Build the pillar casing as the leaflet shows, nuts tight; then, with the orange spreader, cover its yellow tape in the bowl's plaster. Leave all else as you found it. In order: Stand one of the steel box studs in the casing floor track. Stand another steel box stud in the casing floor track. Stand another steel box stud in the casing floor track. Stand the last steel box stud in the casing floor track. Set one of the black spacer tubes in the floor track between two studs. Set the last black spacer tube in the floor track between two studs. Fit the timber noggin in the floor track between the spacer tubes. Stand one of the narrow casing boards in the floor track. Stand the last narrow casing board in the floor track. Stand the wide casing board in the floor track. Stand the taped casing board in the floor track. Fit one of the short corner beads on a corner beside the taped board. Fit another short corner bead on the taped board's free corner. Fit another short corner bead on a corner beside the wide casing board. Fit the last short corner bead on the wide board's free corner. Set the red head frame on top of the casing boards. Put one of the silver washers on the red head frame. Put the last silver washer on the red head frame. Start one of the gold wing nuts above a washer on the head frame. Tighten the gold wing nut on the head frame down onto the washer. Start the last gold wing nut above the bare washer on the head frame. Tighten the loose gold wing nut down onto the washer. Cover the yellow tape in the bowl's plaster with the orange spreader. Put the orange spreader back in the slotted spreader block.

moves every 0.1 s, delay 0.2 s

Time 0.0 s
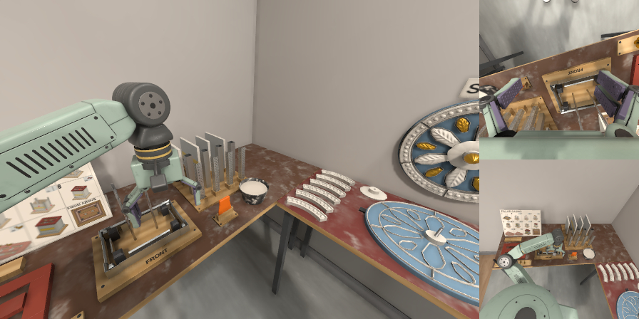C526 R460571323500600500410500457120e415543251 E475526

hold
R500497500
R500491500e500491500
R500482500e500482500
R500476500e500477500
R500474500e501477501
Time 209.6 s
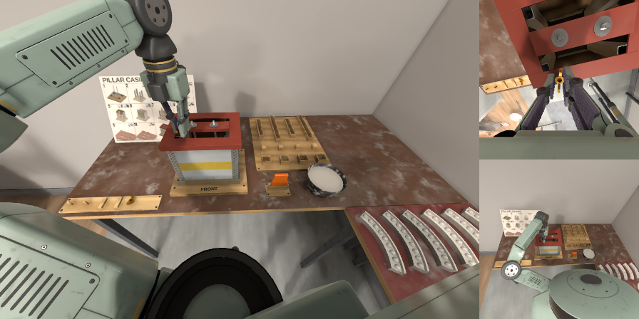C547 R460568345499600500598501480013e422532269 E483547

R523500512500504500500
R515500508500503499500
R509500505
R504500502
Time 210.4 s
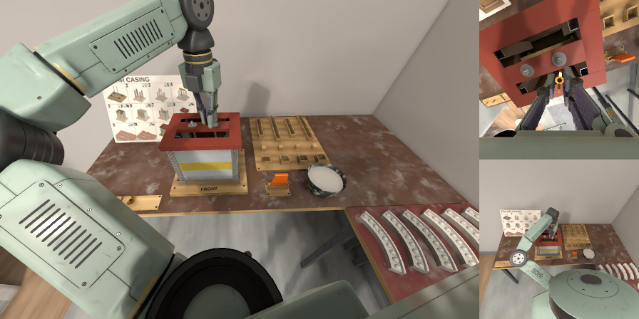C547 R478567354500600500595500469013e427533285 E483547

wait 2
R502500505
R503500510
R504501514
R504501514
R504501511
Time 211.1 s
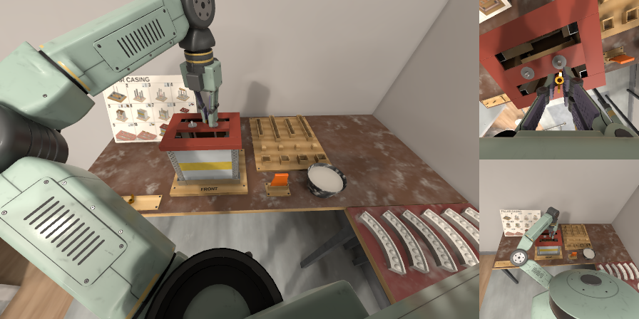C547 R479567356500600500595500469013e428533287 E483547

R502501507501500501500
hold
hold
R500503500
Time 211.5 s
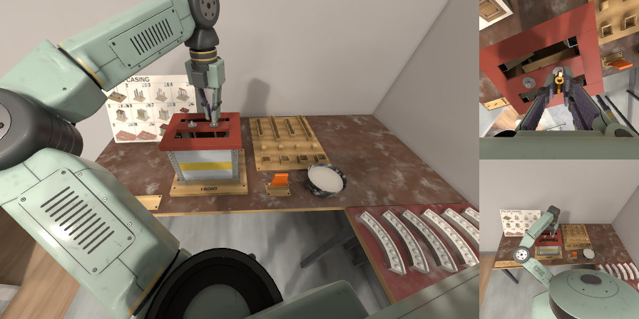C547 R480568361500600500595500469013e431533291 E483547

R500508500
R500510500
R500509500
R500506500
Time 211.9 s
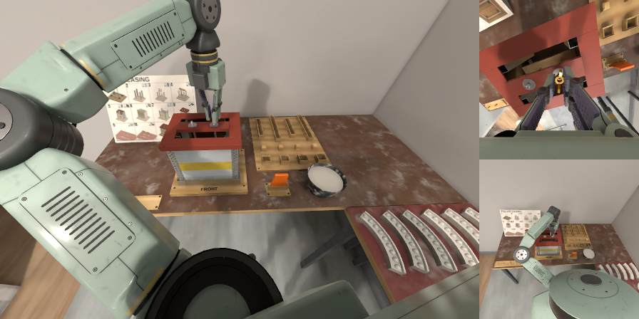C547 R481569361499600500595501469013e431534291 E483547

hold
hold
R500503500500522500500
R500503500500545500500
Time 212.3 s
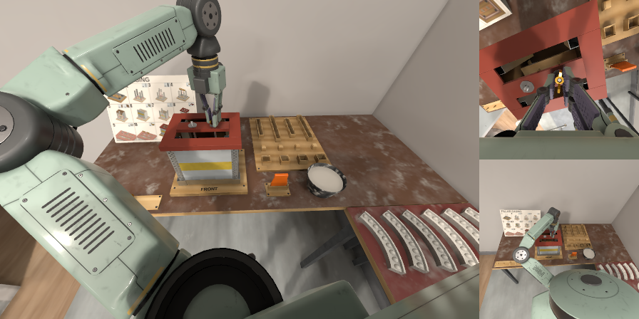C547 R481571361499600501595501469013e430535291 E483547

R500503500499554500500
R500503500499554500500
R500503500499555500500e498512506
R500503500499555500500e499505502
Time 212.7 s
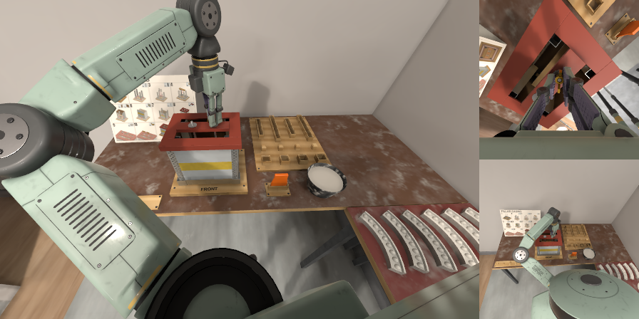C547 R481571361500600501561501421013e429540293 E483547

R500503500500554500500e499505503
R500503500500555500500e500502501
R500503500499554500500e500502501
R500503500499554501500e500500500
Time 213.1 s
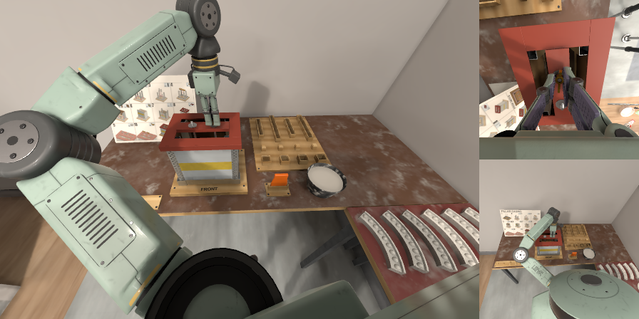C547 R481571361500600501484501401013e428544295 E483547

R500503500500555501500e500501501
R500503500500555500500e500499499
R500503500499554500500e500501500
R500503500499550500510e500498499
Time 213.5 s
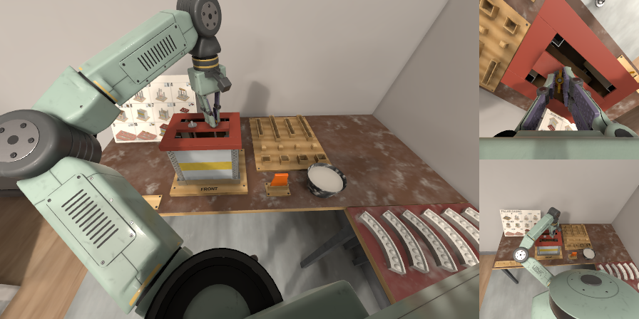C547 R481571361500600501418500442013e428543296 E483547

R500503500500532500509
R500501500500512500500
hold
R500499499
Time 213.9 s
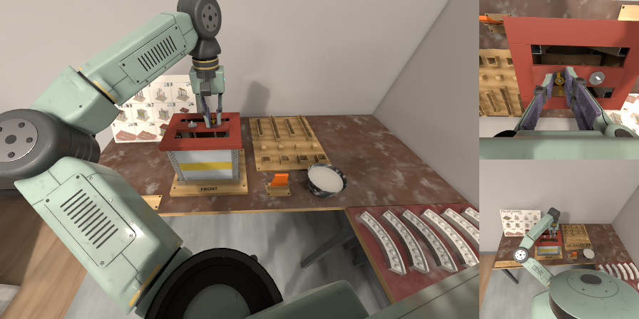C547 R481572361500600500400500496022e428543295 E483547

R500498495
R499495490
R500494483
R501496478
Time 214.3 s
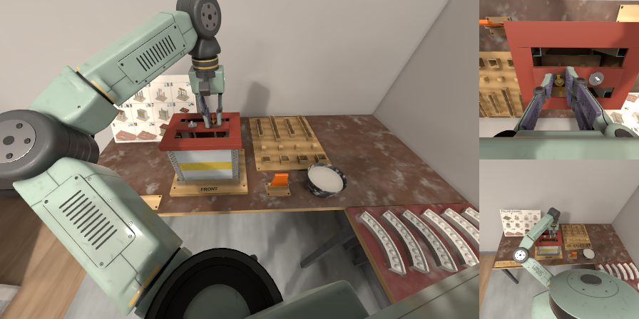C547 R481571360500600500400500497022e428543295 E483547

R503497478
R504498481500500500478
R503499489
hold
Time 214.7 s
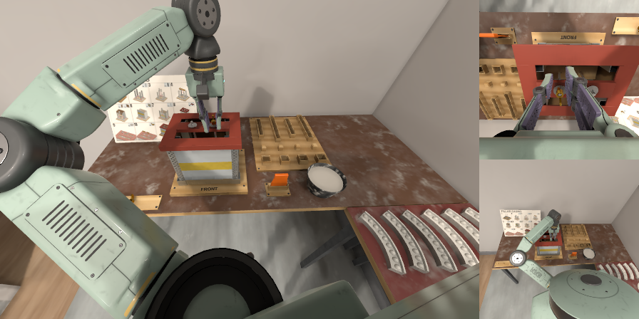C547 R482570351500600500400500496022e425542290 E483547

hold
hold
hold
hold
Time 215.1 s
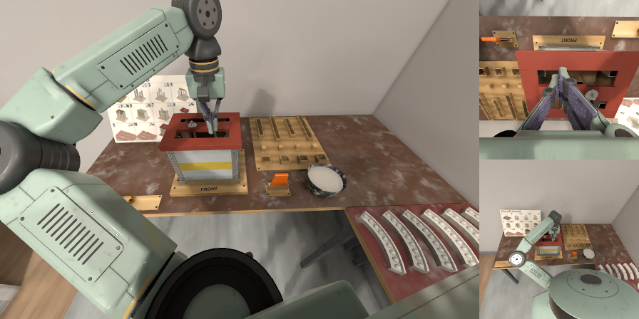C547 R482570349500600500400500496000e424542288 E483547

R505500502e503496502
R509500505e506494505
R507500508
R500501509
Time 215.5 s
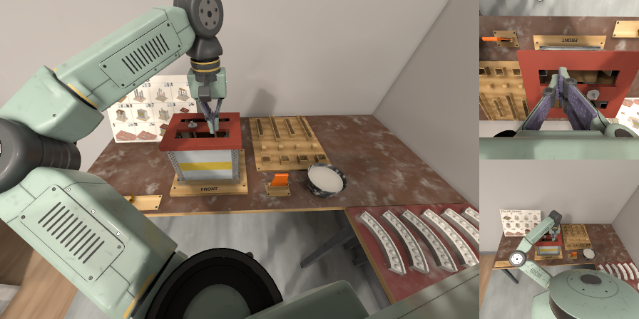C547 R484570350500600500400500496000e425541289 E483547

R489501508
R479501510
R475501518
R479501524
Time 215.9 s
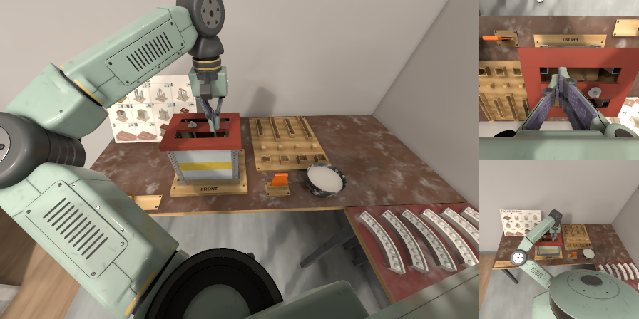C547 R482570352500600499400500497000e426541291 E483547

R487500525
R495500527
R507500526
R516501523
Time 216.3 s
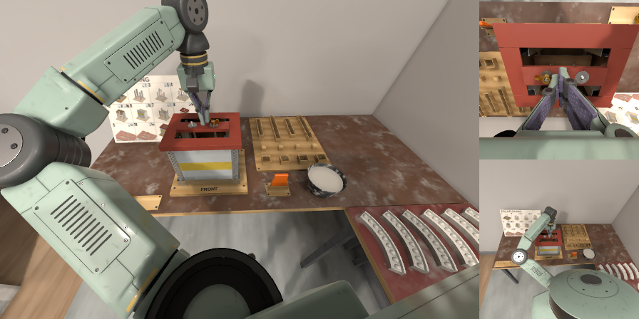C547 R475570360500600499400500496000e426543292 E483547

R522500515
R524500508
R521500496
R517500484
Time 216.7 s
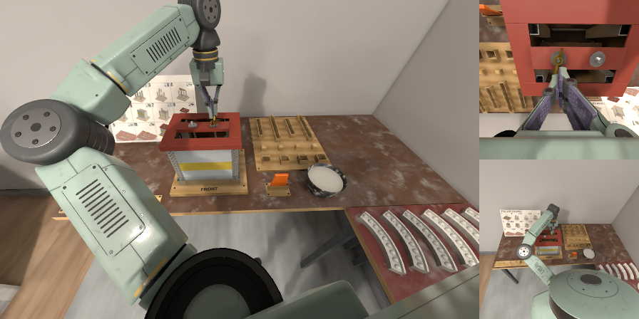C547 R481570369500600500400500496000e433542300 E483547

R510500471
R504500464
R500500473
hold
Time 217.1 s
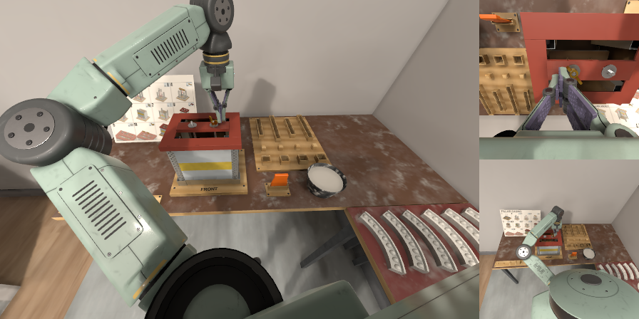C547 R487570363499600501400500496000e432541299 E483547

hold
hold
hold
hold
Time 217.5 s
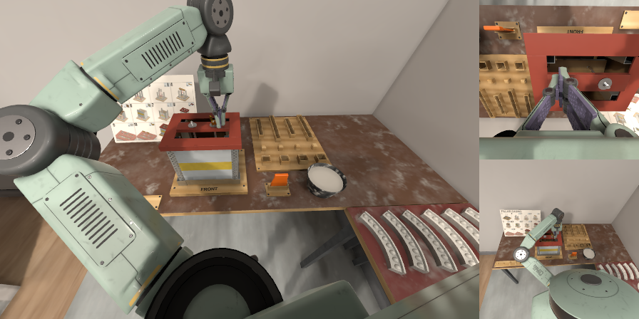C547 R487570357500600501400500496000e429541295 E483547

hold
R500500501
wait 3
R495500492
R489500485
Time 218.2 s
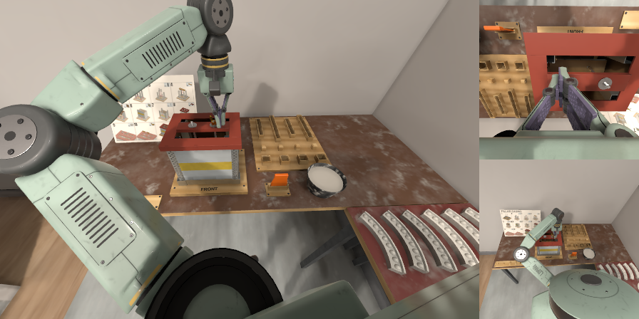C547 R487570357500600500400500496000e429541296 E483547

R481500489e489501484
R477500500
R476500510
R478500518
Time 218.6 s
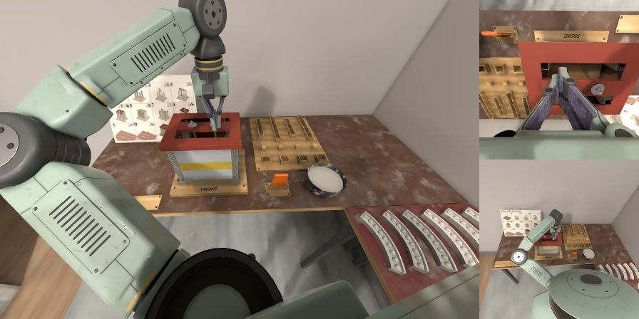C547 R483570353500600501400500497000e426542291 E483547

R486500525
R496501529
R508501527
R516500524
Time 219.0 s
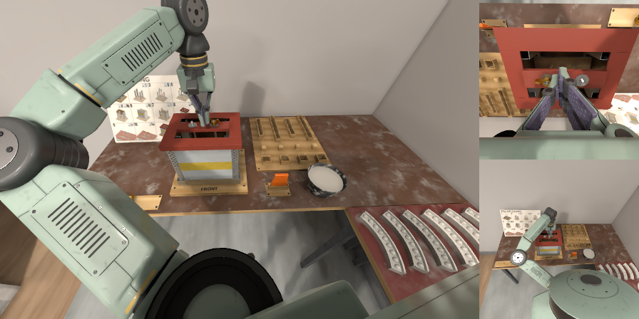C547 R475570360500600500400500496000e426543292 E483547

R522500515
R524500507
R521500496
R517500485
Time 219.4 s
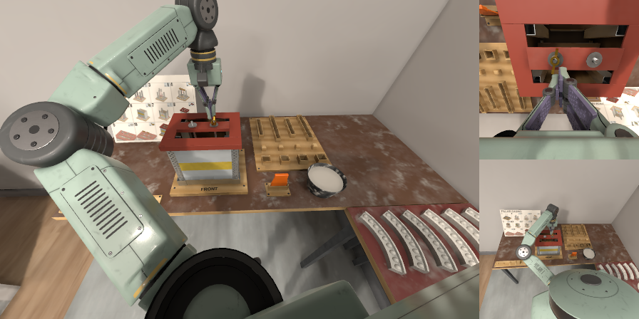C547 R480570369500600499400500496000e433542300 E483547

R510500471
R503500462
R495500466
R489501476
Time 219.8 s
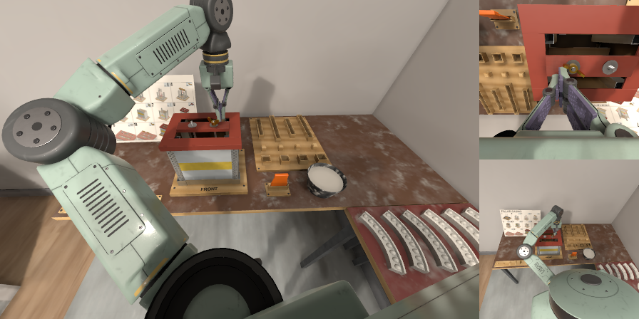C547 R487570366500600500400500496000e432542299 E483547

R482501489
R477500500
R475500510e496501495
R477500518
